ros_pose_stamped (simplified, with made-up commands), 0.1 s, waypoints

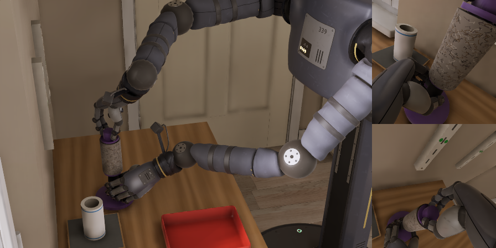R 659 -119 222, 1 0 -100, 46 -89 0, 21, tips 22 29 124, 23 68 125, 4 64 124, -10 41 57, -22 41 52. L 661 -121 54, 45 -70 -56, -84 -54 -1, 22, tips 17 -28 124, 20 -63 125, 4 -66 125, -12 -62 121, -27 -60 108. Base. Camera 1058 1142 1067, -37 -76 -53, -90 44 0
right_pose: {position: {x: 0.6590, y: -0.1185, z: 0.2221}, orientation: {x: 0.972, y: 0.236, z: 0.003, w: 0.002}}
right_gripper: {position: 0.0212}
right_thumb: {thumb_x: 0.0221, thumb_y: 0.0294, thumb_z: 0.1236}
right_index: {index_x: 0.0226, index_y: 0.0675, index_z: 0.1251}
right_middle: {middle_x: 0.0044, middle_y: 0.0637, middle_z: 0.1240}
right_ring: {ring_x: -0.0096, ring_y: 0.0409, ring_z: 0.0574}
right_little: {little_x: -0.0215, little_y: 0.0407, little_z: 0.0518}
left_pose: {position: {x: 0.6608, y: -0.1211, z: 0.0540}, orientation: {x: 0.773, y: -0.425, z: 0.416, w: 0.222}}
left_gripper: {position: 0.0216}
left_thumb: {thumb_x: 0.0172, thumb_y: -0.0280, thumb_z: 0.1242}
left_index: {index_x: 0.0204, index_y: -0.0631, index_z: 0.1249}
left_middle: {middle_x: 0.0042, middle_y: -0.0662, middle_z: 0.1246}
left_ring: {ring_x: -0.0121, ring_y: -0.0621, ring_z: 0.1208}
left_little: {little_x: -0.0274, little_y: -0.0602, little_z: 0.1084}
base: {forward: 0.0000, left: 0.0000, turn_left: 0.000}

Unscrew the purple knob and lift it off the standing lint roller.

right_pose: {position: {x: 0.6608, y: -0.1189, z: 0.2218}, orientation: {x: 0.769, y: 0.640, z: -0.001, w: 0.001}}
right_gripper: {position: 0.0076}
right_thumb: {thumb_x: 0.0142, thumb_y: 0.0603, thumb_z: 0.1107}
right_index: {index_x: 0.0211, index_y: 0.0493, index_z: 0.1191}
right_middle: {middle_x: 0.0055, middle_y: 0.0519, middle_z: 0.1183}
right_ring: {ring_x: -0.0106, ring_y: 0.0421, ring_z: 0.0562}
right_little: {little_x: -0.0212, little_y: 0.0409, little_z: 0.0515}
left_pose: {position: {x: 0.6612, y: -0.1193, z: 0.0471}, orientation: {x: 0.773, y: -0.424, z: 0.414, w: 0.228}}
left_gripper: {position: 0.0063}
left_thumb: {thumb_x: 0.0162, thumb_y: -0.0680, thumb_z: 0.1052}
left_index: {index_x: 0.0199, index_y: -0.0424, index_z: 0.1167}
left_middle: {middle_x: 0.0047, middle_y: -0.0533, middle_z: 0.1201}
left_ring: {ring_x: -0.0121, ring_y: -0.0591, ring_z: 0.1198}
left_little: {little_x: -0.0300, little_y: -0.0619, little_z: 0.1090}
base: {forward: 0.0003, left: 0.0000, turn_left: -0.001}
